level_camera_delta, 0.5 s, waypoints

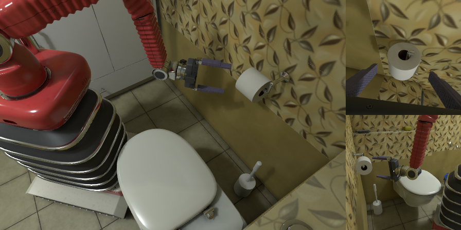R 191 649 661, 97 7 -22, 8 -100 4, 128. Camera 882, -3 80 59, 100 4 0

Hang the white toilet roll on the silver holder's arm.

done
